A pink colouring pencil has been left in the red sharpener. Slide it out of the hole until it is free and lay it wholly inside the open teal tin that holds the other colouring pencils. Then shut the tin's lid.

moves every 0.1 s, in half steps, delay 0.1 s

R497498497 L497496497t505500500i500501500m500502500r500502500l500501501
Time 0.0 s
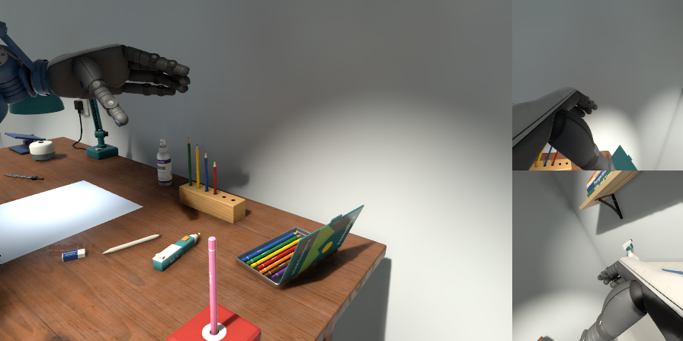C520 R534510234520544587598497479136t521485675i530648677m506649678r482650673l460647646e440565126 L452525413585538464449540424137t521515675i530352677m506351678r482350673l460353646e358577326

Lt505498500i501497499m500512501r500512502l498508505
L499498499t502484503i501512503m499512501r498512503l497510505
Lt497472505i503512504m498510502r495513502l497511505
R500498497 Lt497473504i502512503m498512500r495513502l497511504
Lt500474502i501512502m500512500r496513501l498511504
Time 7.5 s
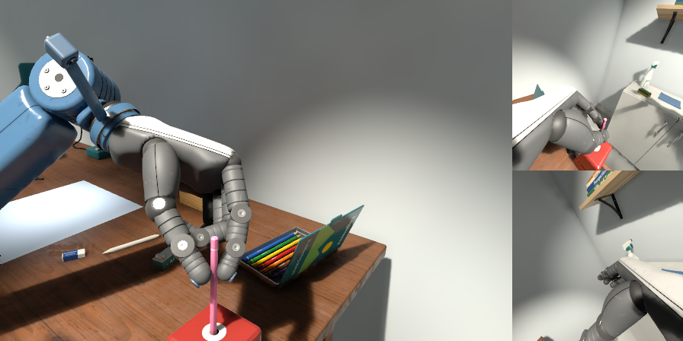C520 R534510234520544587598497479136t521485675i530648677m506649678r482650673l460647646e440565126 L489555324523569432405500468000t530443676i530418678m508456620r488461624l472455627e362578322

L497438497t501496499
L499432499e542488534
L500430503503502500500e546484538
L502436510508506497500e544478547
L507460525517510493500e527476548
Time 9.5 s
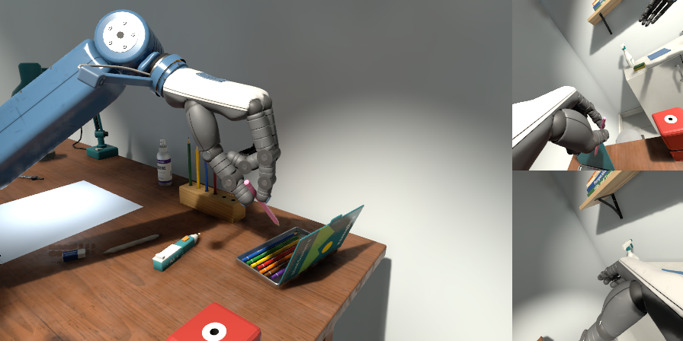C520 R534510234520544587598497479136t521485675i530648677m506649678r482650673l460647646e440565126 L500551365533594488410535528000t530442676i530417678m508455620r488461624l473455627e366562353

L514544550530516487500
L514548550530516487500
L514554550529514486500
L516558551529514486500e502506494
L517560550528514487500e507506495
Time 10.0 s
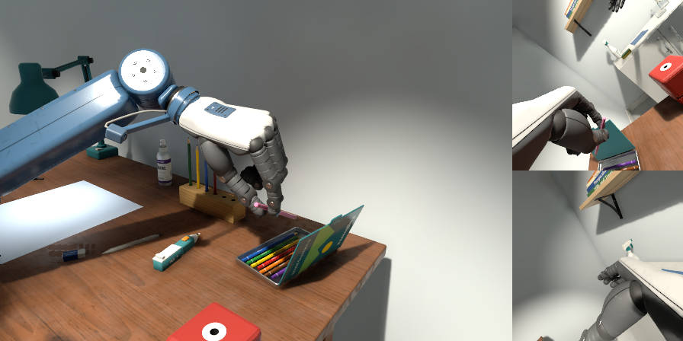C520 R534510234520544587598497479136t521485675i530648677m506649678r482650673l460647646e440564126 L505565381544589507421535551000t530442676i530417678m508455620r488461624l473455627e363561355

L515558546526514489500e510502498
L512548538522512490500
L507534525517508493500
L503516511
hold
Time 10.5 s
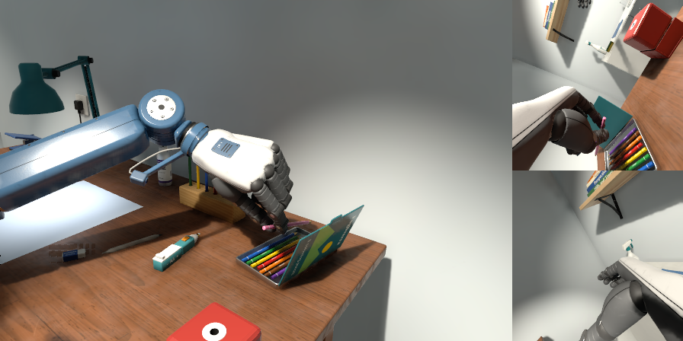C520 R534510234520544587598497479136t521485675i530648677m506649678r482650673l460647646e440565126 L510579393554582520431529567000t530442676i530417678m508455620r488461624l473455627e365562354

hold
L497496497
L499500499501500499500
L507514495503504497500
L519528490501508496500
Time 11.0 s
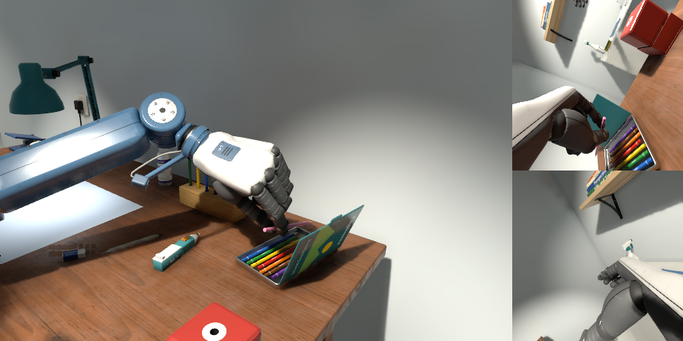C520 R534510234520544587598497479136t521485675i530648677m506649678r482650673l460647646e440565125 L510580393554581521432529567000t530442676i530417678m508455620r488461624l473455627e365562354

L526538489502510494500
L526542489504510493500
L519538490502506494500
L511530494501504496500
L507524495
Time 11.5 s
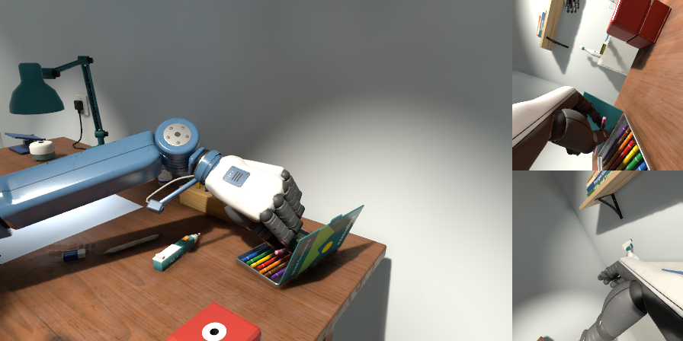C520 R534510234520544587598497479136t521485675i530648677m506649678r482650673l460647646e440565126 L517590391560578518438530573000t530442676i530417678m508455620r488461623l473455627e370564351

L503520497501502499500
L500516497
L498514496
L498508496
Lt502499499m500500499r500500499
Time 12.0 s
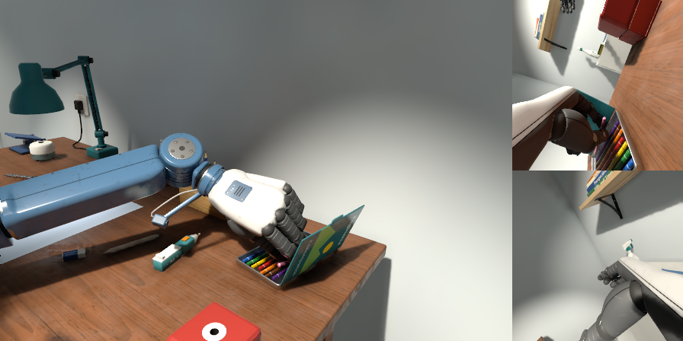C520 R534510234520544587598497479136t521485675i530648677m506649678r482650673l460647646e440565126 L518596391561577517440531574000t530442676i530417678m508455620r488461623l473455627e371565349

Lt503499500
hold
Lt503500500
Li500501500
Lt503501500
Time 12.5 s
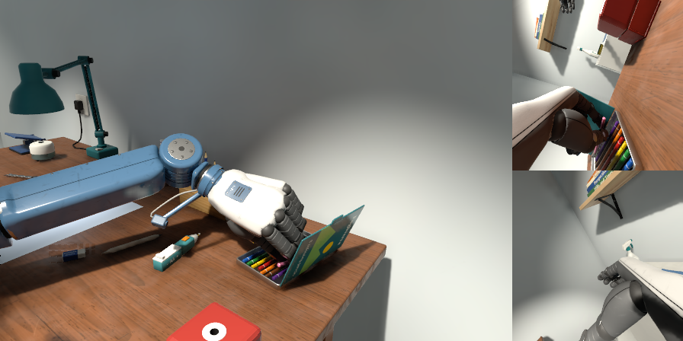C520 R534510234520544587598497479136t521485675i530648677m506649678r482650673l460647646e440565126 L518596391561577517440531574000t529441676i530417678m508455619r488461623l473455627e371565349

Lt503501500
hold
hold
Lt503501500
hold
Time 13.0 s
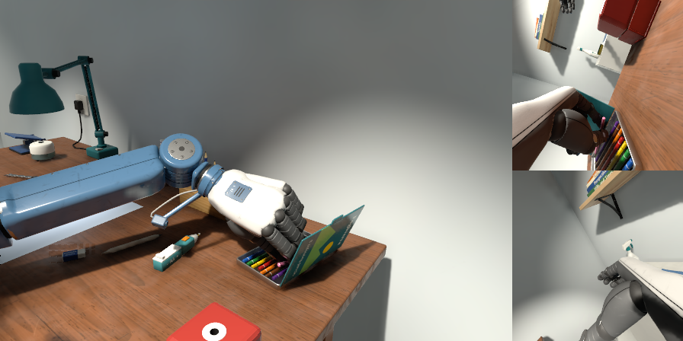C520 R534510234520544587598497479136t521485675i530648677m506649678r482650673l460647646e440565126 L518596391561577517440531574000t529442676i530417678m508455619r488461623l473455627e372565349

Lt503502500
hold
Lt503503501
Lt503504501
Lm500499500
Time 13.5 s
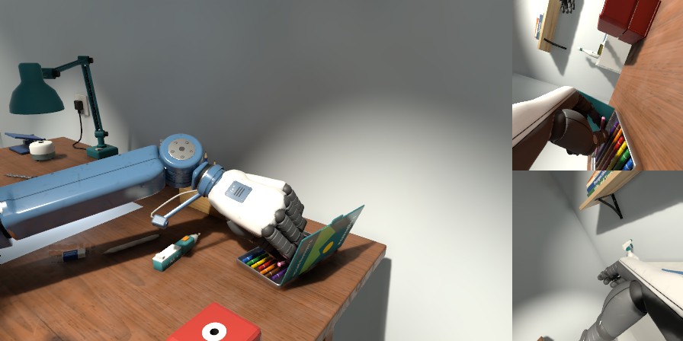C520 R534510234520544587598497479136t521485675i530648677m506649678r482650673l460647646e440565126 L518596391561577517440531574000t529442675i530418678m508455619r488461623l473455627e372565349

L499504499
Lt503504501
Lm500500499
hold
Lt504506502r499500499l503500499
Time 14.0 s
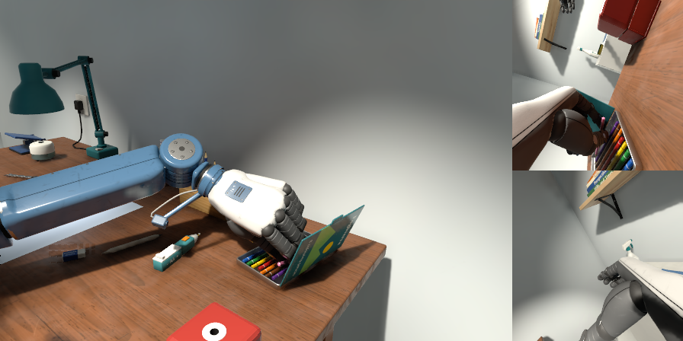C520 R534510234520544587598497479136t521485675i530648677m506649678r482650673l460647646e440565126 L518596391561577517440531574000t529443675i530418678m508454618r488461623l473455627e372565349

Lt504506501m500500499
hold
Lt504506501r500500499
Lt504506501m500500499
Li500499500
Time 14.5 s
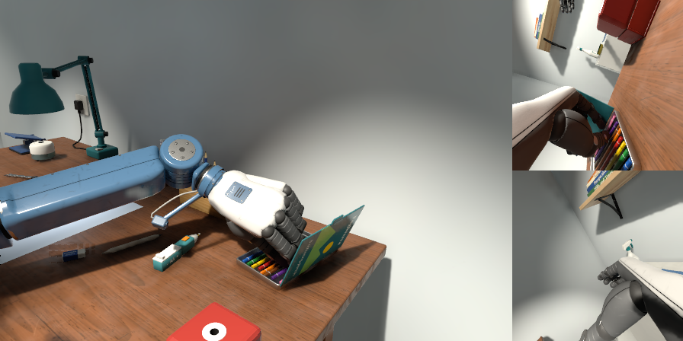C520 R534510234520544587598497479136t521485675i530648677m506649678r482650673l460647646e440565126 L518597391561577517440530574000t531446676i530418678m508455617r488461622l472456626e372565349

hold
Lt502506501m500499499l503499499
Lt502506501
Ll503500499
Lt502506501m500500499r500500499l503500498
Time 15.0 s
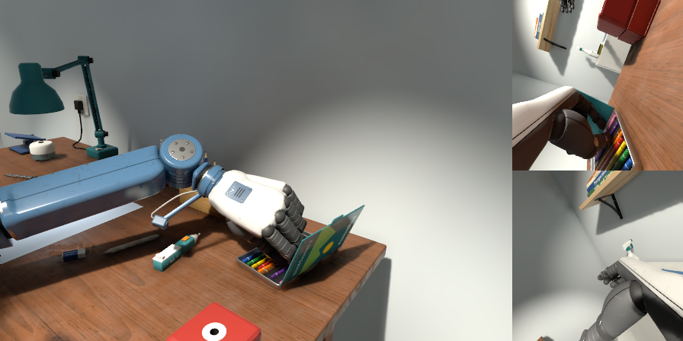C520 R534510234520544587598497479136t521485675i530648677m506649678r482650673l460647646e440565126 L518596391561577517440531574000t532451676i530418678m508454616r488461622l473455625e372565349

L497486500t501506501
L495464503
L496436504503498500500t499506501m500500499l503500498
L500418503506498500500t497504500r500499499
L508408499510496501500t497504500e508484524
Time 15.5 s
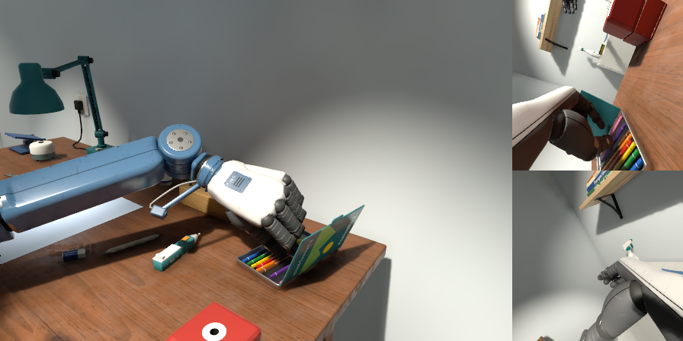C520 R534510234520544587598497479136t521485675i530648677m506649678r482650673l460647646e440565126 L517590392561577518440530574001t533458677i530418678m508454615r488461620l473456624e370564352

L518406498516492500500t497503500m500499499l503500498e517484520
L532412491518490500500t498504500r499500499e524484518
L541424481520490502500t498504500e535486512
L547450465518490500500t499504500m500500499l503500498
L551480452513494498500t499504500
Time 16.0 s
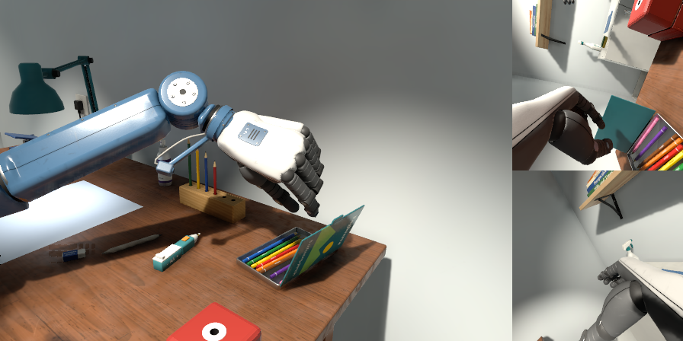C520 R534510234520544587598497479136t521485675i530648677m506649678r482650673l460647646e440565125 L524567391558575533434519573008t529464677i530418678m508453613r488461618l473456622e375559357

L545502449507496498500t499504500m500500499r500499500
L537506458504498498500r500499500l503500498
L520506472m500499499r500499500
L506502487501500499500r500499499
Ll503500498
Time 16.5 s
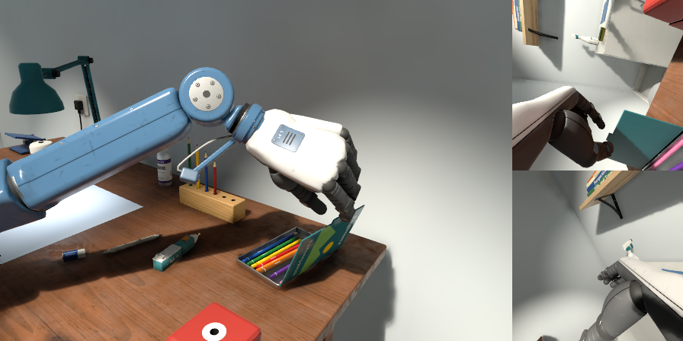C520 R534510234520544587598497479136t521485675i530648677m506649678r482650673l460647646e440565126 L535565381556572541431513571013t528469677i530417678m508453612r488461617l473456620e383561353

hold
Lt500499499r499499497l504500496
L493512502
L486532509501502499500r499499497l503500496
L476542518500502497500r500499497l503500496e477510493
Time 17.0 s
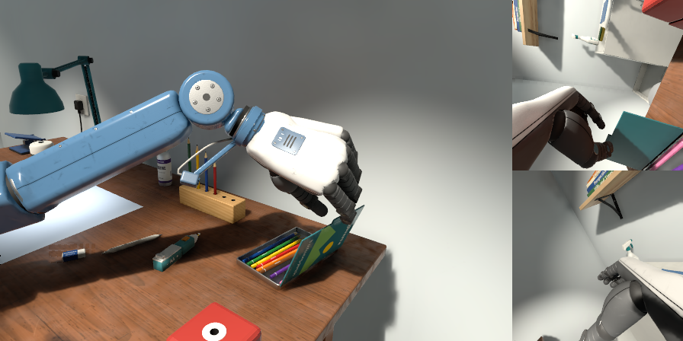C520 R534510234520544587598497479136t521485675i530648677m506649678r482650673l460647646e440565126 L535567381556572541431514571013t528468677i530417678m508452611r488460613l473456617e382561353

L466536529r500499497l503500496e470506498
L456518541r500498497l503500496e467498510
L445496553r499498497l503500496e463488521
L441492557l503500496e460486524
L441500560r499498497l503500496e462486522
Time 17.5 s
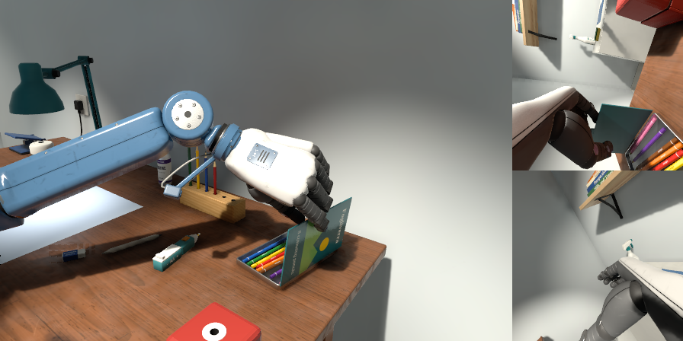C520 R534510234520544587598497479136t521485675i530648677m506649678r482650673l460647646e440565126 L525574391558571541432515571012t528468676i530417678m508452611r488458607l473456612e372562354

L444520557l503500496e464490513
L447532554l503500496e468494506
L452546548l503500496
L458558541
L468560530l503499496
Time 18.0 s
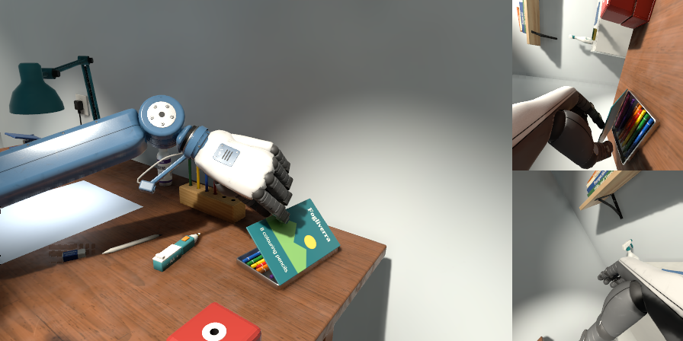C520 R534510234520544587598497479136t521485675i530648677m506649678r482650673l460647646e440565125 L510581406558571540432515572013t528468676i530417678m508452611r487456604l473456608e361560357

L477554523
L485546514l502499497
L490538505l502499496
L494530500
L497534500501500501500l503499496
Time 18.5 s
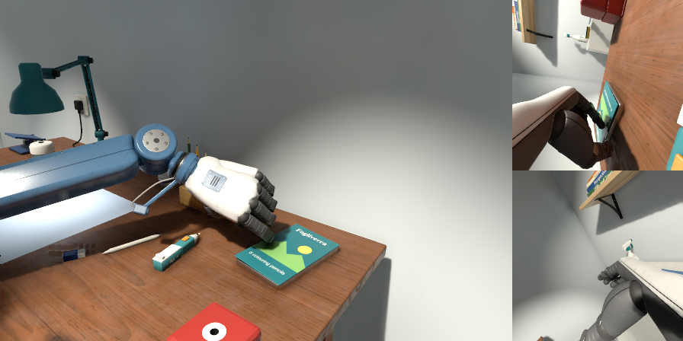C520 R534510234520544587598497479136t521485675i530648677m506649678r482650673l460647646e440565125 L505595412558571540432515572013t528468676i530417678m508452611r487456603l473456604e358561354

L497540500l503499496
L497550500
L499554501l503499496
R502500504 L499554501
Ll502499497
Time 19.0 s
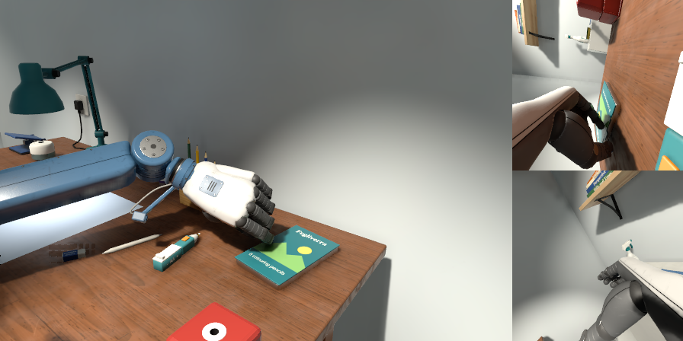C520 R533510233520544587598497479136t521485675i530648677m506649678r482650673l460647646e440565126 L505596412560569540433517572012t528468676i528418678m508452611r487456603l473455600e359562353

hold
Lt496497501i502496501m500500505r500500505l502499503
L499532501t493497500i502487500m498467558r496469557l495477544
L500502500t494501500i503477500m498448565r494452564l489450556
L498466496t497506500i503478500m498447548r495449549l489446544e498488514
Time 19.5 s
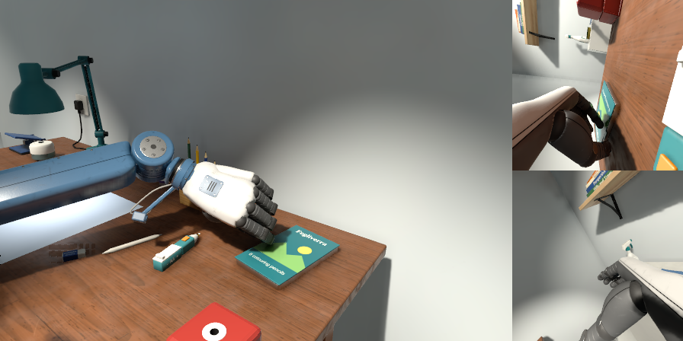C520 R534510234520544587598497479136t521485675i530648677m506649678r482650673l460647646e440565126 L504597412560570540432517572018t523466677i528414676m507440650r485445642l471445628e359563353

L492430491t499510500i504472500m499473511r499463516l494462514
L479402487t500511500i501485500m500482502r501481505l499478502
L462402480t500511500i499491501m500485501r500483502l499481500
R496498496 L455412479t500511500i498496501m500485501r500484500l500484500
L458428481t500511500i499494501m500488500r500484500l500486500
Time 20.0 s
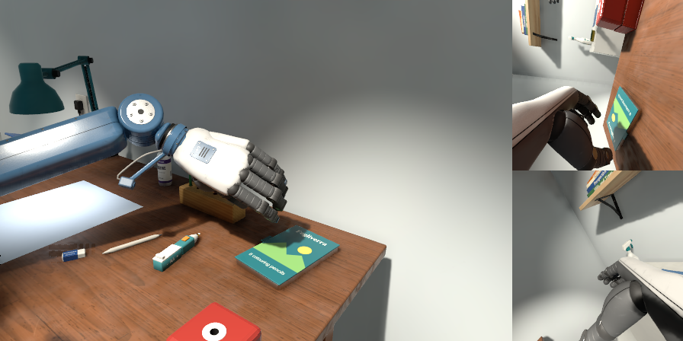C520 R534510234520544587598497479136t521485675i530648677m506649678r482650673l460647646e440565125 L499578410558571541432514572075t521480677i531383678m506387678r483390673l461384656e353558357

L467444486t500511500i500492500m500489500r500486500
L475462489t500511500i500490500m500489500r500488500l500493499e489496503
L485476492t500511500i500490500m500489500r500489500l500490497
Lt500511500i500489500m500489500r500490500l500489496
Lt500511500i500490500m500489500r500490500l499489495
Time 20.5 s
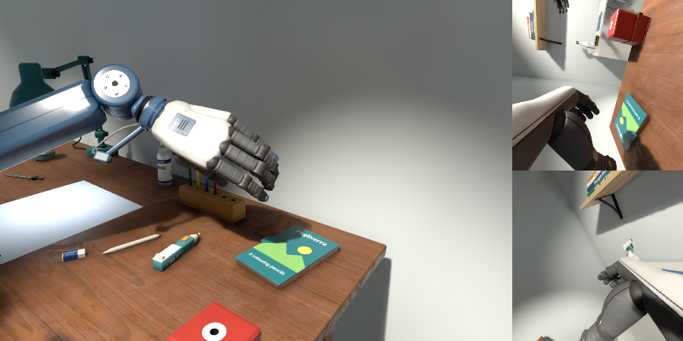C520 R534510234520544587598497479136t521485675i530648677m506649678r482650673l460647646e440565126 L492567407558571541432514572108t521498677i530369678m506369678r483368673l461368653e346556359

Lt501511500i500489500m500490500r500490500l499491496
Lt501510499i500494501m500490500r500490500l500492496
Lt500508498i500496500m500491500r500491500l500494497
Li500495499
Ll500498499
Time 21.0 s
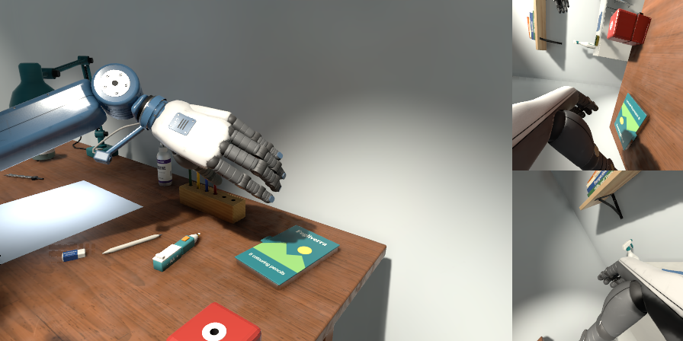C520 R534510234520544587598497479136t521485675i530648677m506649678r482650673l460647646e440565126 L492567407558571541432514572137t521514676i530356678m506352678r482352673l460354647e346556359

Lt500501500
hold
hold
hold
hold
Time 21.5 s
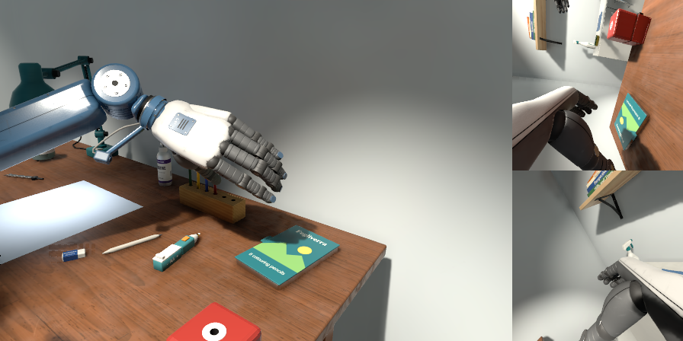C520 R534510234520544587598497479136t521485675i530648677m506649678r482650673l460647646e440565126 L492567407558571541432514572137t521516675i530352677m506351678r482351673l460353646e346556359

hold
hold
hold
hold
hold
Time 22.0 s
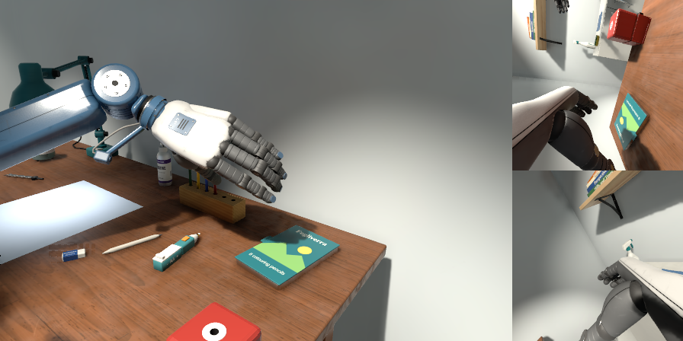C520 R534510234520544587598497479136t521485675i530648677m506649678r482650673l460647646e440565126 L492567407558571541432514572137t521515675i530352677m506351678r482351673l460353646e346556359

done
